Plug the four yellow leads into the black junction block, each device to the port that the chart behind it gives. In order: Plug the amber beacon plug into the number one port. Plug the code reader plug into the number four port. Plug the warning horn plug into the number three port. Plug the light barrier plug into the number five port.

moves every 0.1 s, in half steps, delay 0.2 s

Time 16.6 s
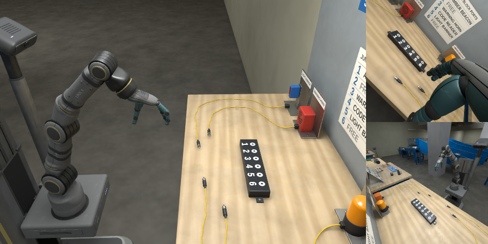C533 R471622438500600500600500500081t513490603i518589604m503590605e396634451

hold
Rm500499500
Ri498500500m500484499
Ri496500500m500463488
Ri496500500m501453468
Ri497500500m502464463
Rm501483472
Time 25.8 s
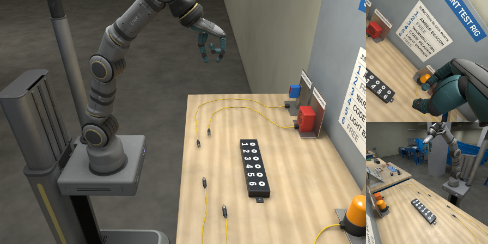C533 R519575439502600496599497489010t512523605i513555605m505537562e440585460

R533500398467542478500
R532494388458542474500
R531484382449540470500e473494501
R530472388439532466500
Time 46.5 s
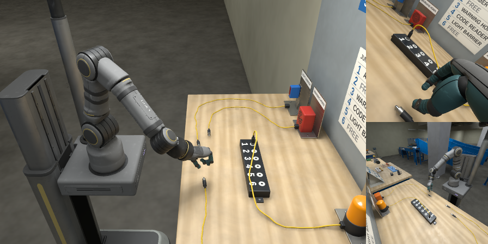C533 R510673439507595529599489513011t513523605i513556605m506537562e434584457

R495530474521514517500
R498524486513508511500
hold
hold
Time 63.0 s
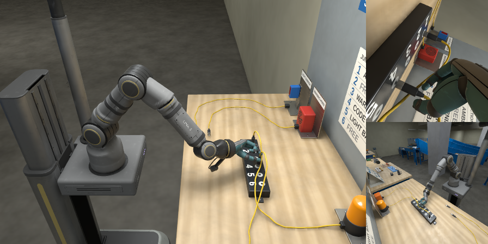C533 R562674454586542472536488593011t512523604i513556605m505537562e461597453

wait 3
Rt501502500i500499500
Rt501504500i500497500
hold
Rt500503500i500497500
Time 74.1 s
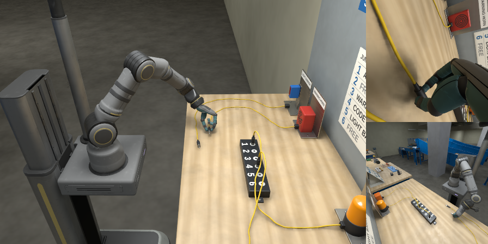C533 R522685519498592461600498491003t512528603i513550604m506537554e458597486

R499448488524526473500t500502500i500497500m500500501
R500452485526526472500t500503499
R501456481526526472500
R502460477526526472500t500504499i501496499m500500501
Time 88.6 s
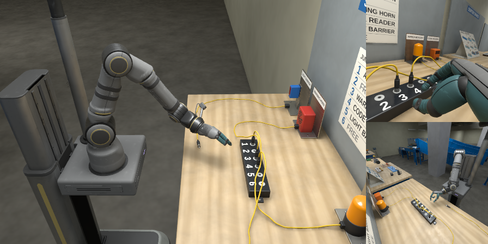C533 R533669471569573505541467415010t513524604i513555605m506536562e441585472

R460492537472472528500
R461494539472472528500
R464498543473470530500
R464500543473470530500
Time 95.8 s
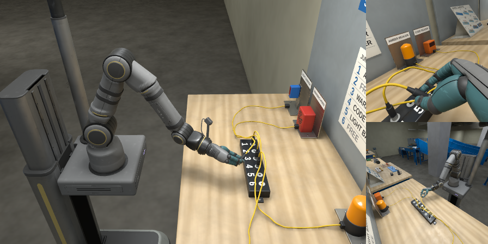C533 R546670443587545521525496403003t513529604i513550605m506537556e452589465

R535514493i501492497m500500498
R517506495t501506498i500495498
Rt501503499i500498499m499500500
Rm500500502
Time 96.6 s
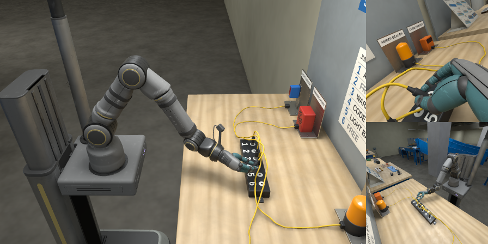C533 R553673441589541519521500402003t513529604i513551605m506537555e459593465

R519500503508506477500
R526500505513508470500
R531504506516510465500
R531506508515510463500
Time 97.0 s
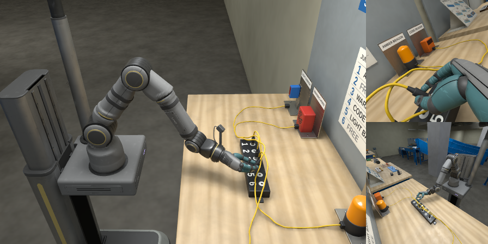C533 R556672441594530518518502402003t513529604i513551605m506537555e463596464

R529508507514510465500
R526510505512508468500
R520508505510506475500
R513508503508504481500
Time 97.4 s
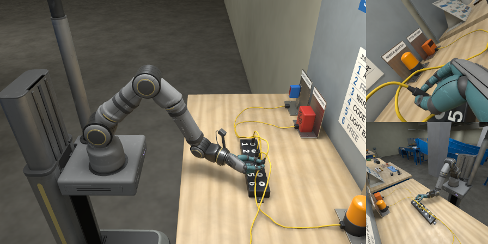C533 R562673443599508514514507401003t513529604i513551605m506537555e470604465

hold
hold
hold
R498506499
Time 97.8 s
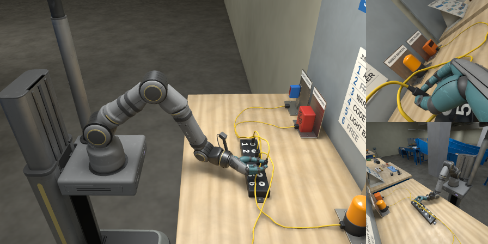C533 R563674443599500513512509401003t513529604i513551605m506537555e473607465

R495514497
R493520496
R493520498
R493520498
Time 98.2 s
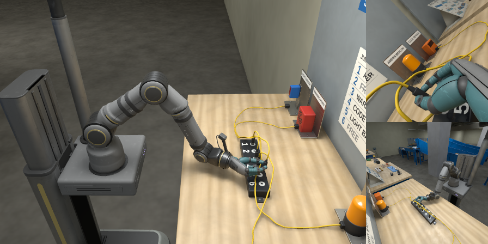C533 R563675443599500513513509401003t513529604i513552605m506537555e474608464

R496520499
hold
hold
Rt499503499i501495499m499500501
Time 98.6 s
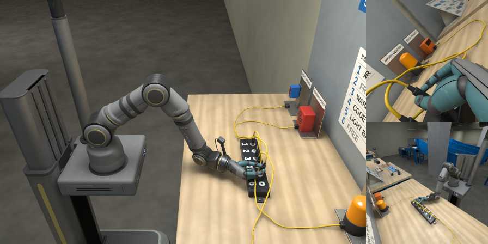C533 R562679443599500513513509401003t514529604i513551605m506537555e475610464

Rt499504499i501494499
Rt499505499i501493499m500500499
Rt499507498i501492498
R498502499t499509497i501491497m500500498
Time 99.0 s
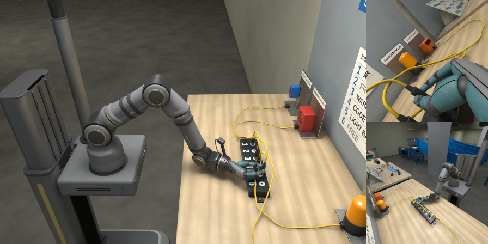C533 R562679443599500513512509401003t514528604i513550605m505537555e476610464

Rt500510497i502490496
R495502497m500500499
R495502497i501491497
hold
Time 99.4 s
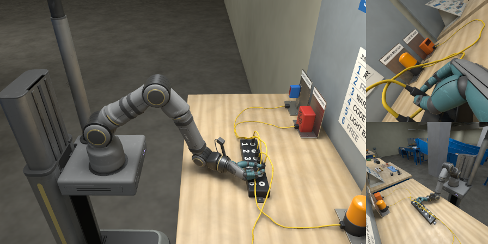C533 R561679443599500513512509401002t514528604i514549605m505537554e475610464

hold
hold
hold
R500498500
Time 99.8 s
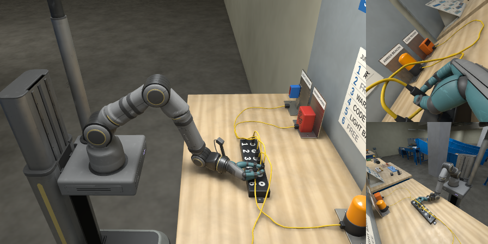C533 R561679442599500512512509401002t514529604i513549605m506537553e475610464

R500496500
R496494501
R494494500t499508498i501492498
Rt500505499i501495499
Rt500504499i501496499m500500501
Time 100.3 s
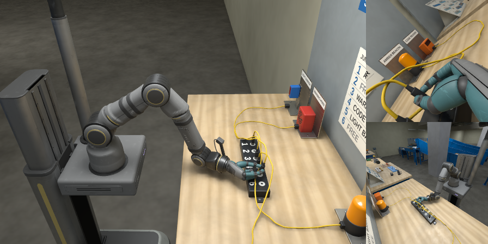C533 R561678442599500513512509401002t514529604i513550605m506537553e475609464

Rm500500502
hold
Rm500500502
R500500500
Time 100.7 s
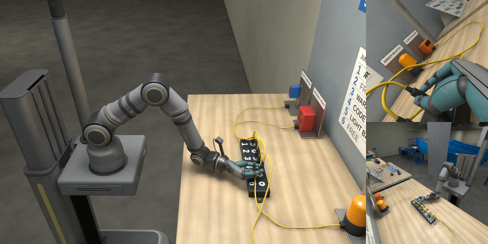C533 R560678442599500513513509401002t513529604i514550606m506537554e475609464

R501500502
R503500503
R503502503
R502504501
R500506500
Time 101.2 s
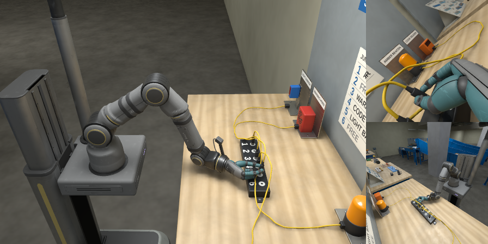C533 R560678443599500513513509401002t513529604i514550606m506537556e475609464

R499508498
hold
hold
Rt499505499i500494498
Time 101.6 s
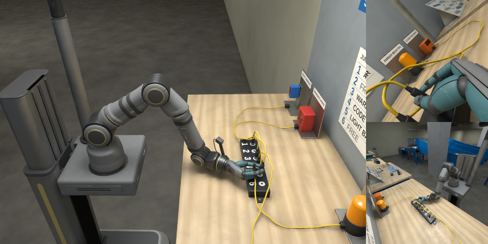C533 R560679443599500513513509401003t514529604i514550605m506537556e475610464

R500502500t499506498i500493498
Rt500508498i501492498m500500499
Rt500511497i502490497
Rt501518494i503483493
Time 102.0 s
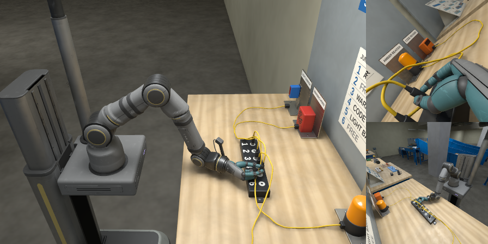C533 R560679443599500513513509401002t514529604i513550605m506537556e475610464

R499502498501500502500t502524490i504477489m500500499
R499504498501500504500i504476489m500500498
R498506499500500506500i505477489
R498508499500500506500t501518493i503482492
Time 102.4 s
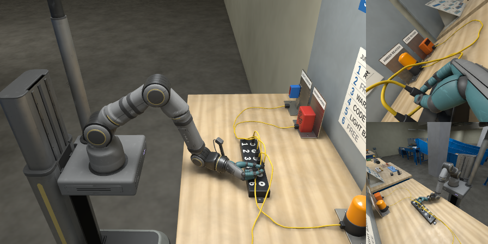C533 R560679443599500513512509401000t514531604i513549605m506537555e475610464

R498510499500500506500t500513495i502487495m500500501
Rt499508498i501493498m500500502
Rt499507498m500500503
hold
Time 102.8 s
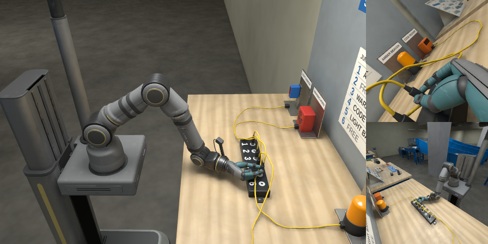C533 R560680443599503513512509401000t515530604i514548605m506537554e475609464

Rt499508498m500500503
hold
hold
R500504500t499504498i500496498m500499502
R500502500t498497499i499503499m500499503
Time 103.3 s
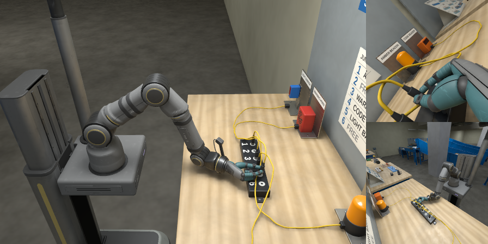C533 R560680443599503512512509401001t515530605i514549606m506537558e475609464

R500498500498500507500t498493500i499507500m499500504
R502492499495500512500t498492500i499508500m500500502
R504486499491498521500t499493500m500500502
R506484498487498530500t500497500m500500501
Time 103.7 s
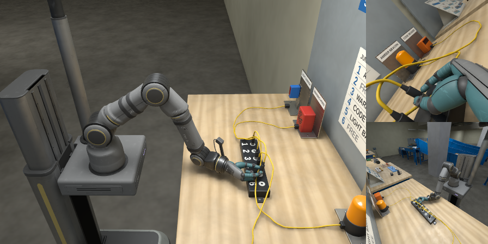C533 R560680443599507512512509401008t513525605i513554605m505537561e474608464

R510486499486498535500
R510488499486498535500
R511492501489498528500
R506494500493498520500
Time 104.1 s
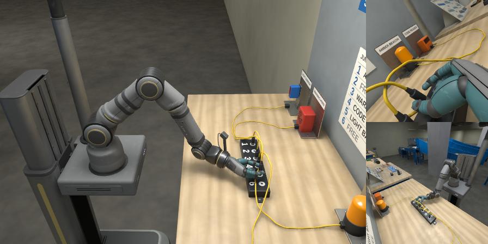C533 R561678443596525512512504401013t513521604i513557605m505537562e470603466

R504496501
hold
hold
hold
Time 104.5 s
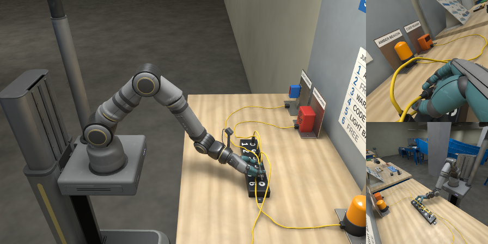C533 R562678443593534512512501401012t513521604i513557605m505537562e468601466

R499500498
hold
hold
hold
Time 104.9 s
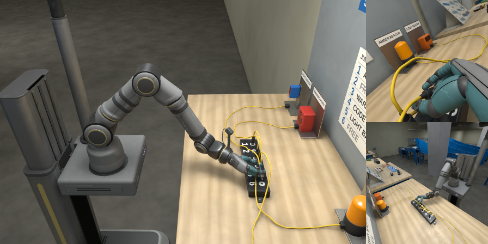C533 R562678443593534512512501401012t513521604i513557605m505537562e468601466

hold
Rt500503500
R501498498t500506500i500496500
R501494498
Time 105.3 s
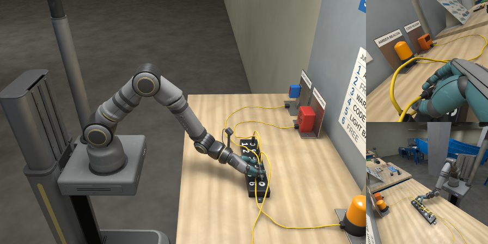C533 R562678443593534512512501401012t513522605i513557605m505537562e468601466

R499492498t500505500
R498488499t500505500i500496500
R498484501t500505500i500496500
R496480501t500505500i500496500
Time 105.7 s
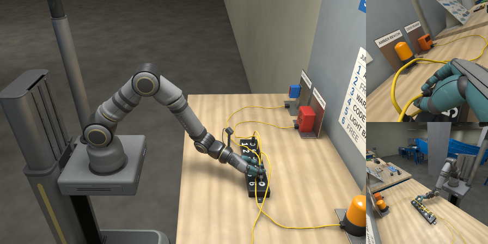C533 R562677443593534512512502401004t512528605i513553605m505537562e468601466

R494476500t500505500i500496500
R487474499t500505500i500495500
R483472498t500506500i500501500
R477472500t501506500i500502500
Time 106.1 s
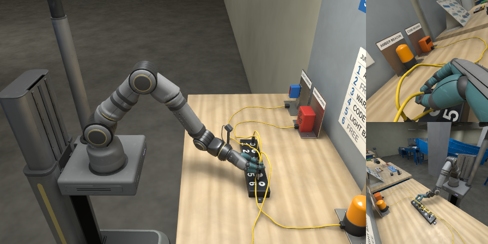C533 R561673443593534512512501401000t512533605i513548606m505537562e465598466

R475474500t501506499
R473478501t501504498i501494499
R475484500t501505498i501491498m500500497
R484492500
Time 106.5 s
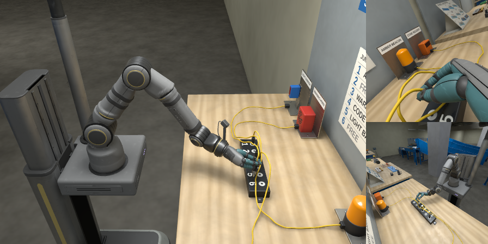C533 R557669443593534512512502401000t512539605i513550606m505537563e460594466

R492496500
Rm500500497
Rt501506498
Ri501494498m500500497
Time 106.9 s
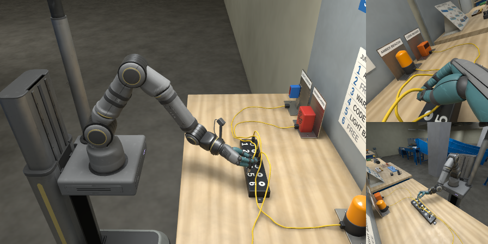C533 R554668443593534512512501401000t512537605i514547605m505537559e458593466

hold
Rm500500498
R498500499t501506498i501493498
R488498501t501507498
R474498503m500500499
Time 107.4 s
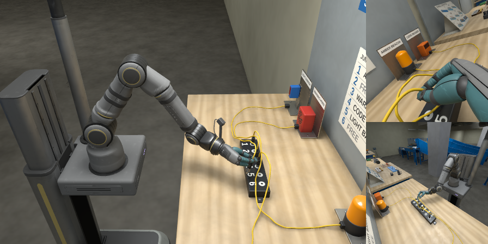C533 R554668443593534512512502401000t512538605i514547605m505537556e458593466

R462498506
R455502510m500501499
R454502512t501505498i501495498
R455504516
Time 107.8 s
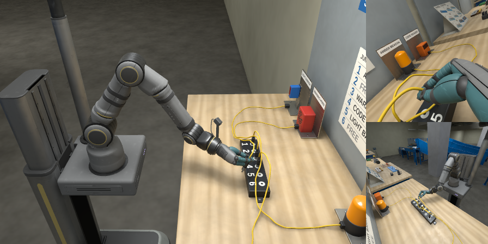C533 R550668444593534512512502401000t512538605i514546605m505537555e455591467

R455506518m500499501
R456508520
R458514520498500501500
R460518521m500500501
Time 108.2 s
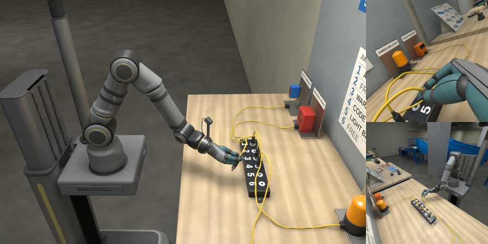C533 R542668447593534512512502401000t512537605i514546605m505537555e452589467

R468524519
R473530515
R485536512
R490540511
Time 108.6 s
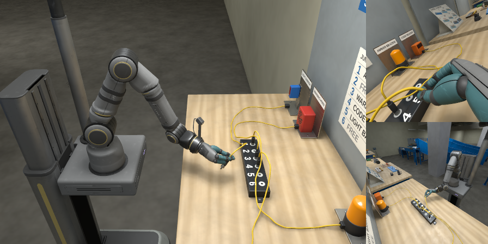C533 R535672451593534512512501401000t512537604i514546605m505537556e452589469

R495540514
R494538518501500502500
R495532522500504515500
R494526524499506527500
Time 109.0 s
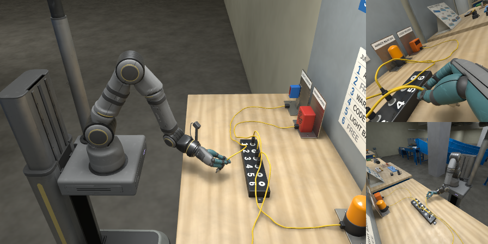C533 R533679453593534512512501401000t512538604i514545605m505537556e458593470

R495520528498508538500
R494516533499508542500
R495514535500510546500
R495512536500510546500
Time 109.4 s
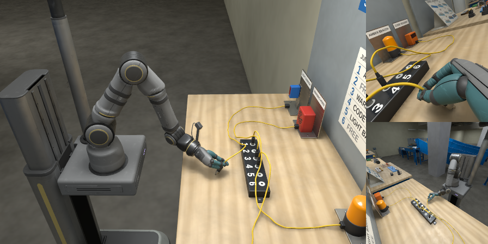C533 R532683457587548508509501400000t512538604i514545605m505537556e456592472

R498512538498508546500
R498510538498508546500
R500510537498508546500
R500508537500510546500
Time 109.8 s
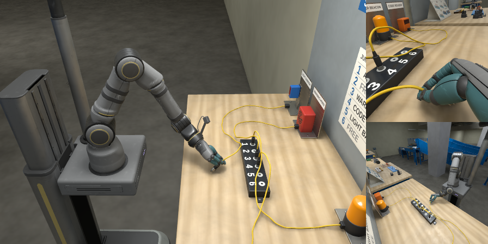C533 R531686463572570503502502400000t512538604i514545605m505537556e454590474

R501508535500508546500
R502506532499508542500
R502504522499506529500
R501502512500502516500
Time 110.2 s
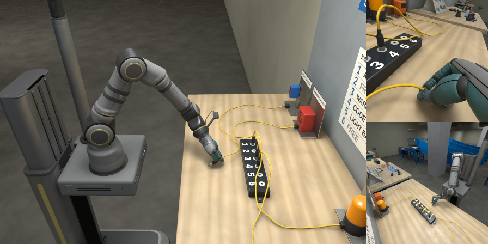C533 R530688470551586499497501400000t512538604i514545605m505537556e457592474

hold
hold
hold
hold
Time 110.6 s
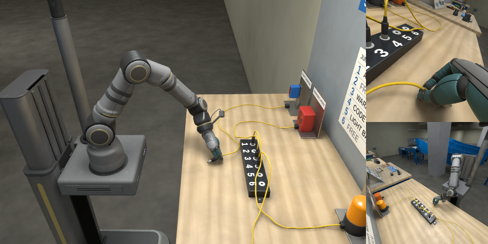C533 R530689472542591498495500400000t512538604i514545605m505537556e458593474

hold
hold
hold
hold
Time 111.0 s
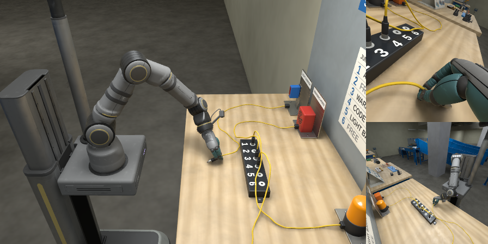C533 R530689472542591498495500400000t512538604i514545605m505537556e458593474

R496500501497486503500
R491500506496470507500
R488500509494460510500
R489498511495456512500
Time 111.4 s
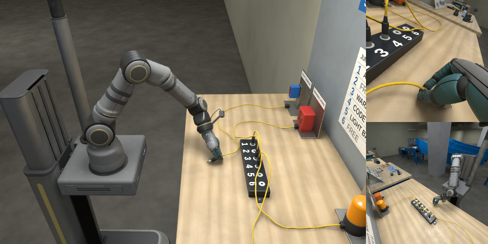C533 R530689472541591499499499400000t512538604i514545605m505537556e457593474

R489498513495456512500
R491498515495454512500
R491500515495454512500
R491500515493454512500
